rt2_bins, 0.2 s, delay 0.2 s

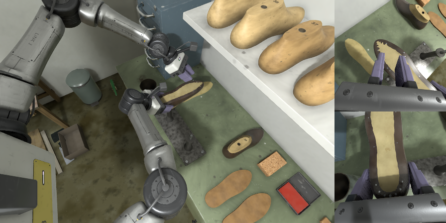R 509 241 1042, 76 12 -64, 16 -99 0, 66. L 637 286 1110, 53 -46 -71, -66 -76 0, 24. Base. Camera 398 -128 1645, 15 46 -87, 93 -36 -3

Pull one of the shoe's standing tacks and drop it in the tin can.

0 136 128 126 128 128 127 111 128 128 128 128 128 128 190 128 128 128
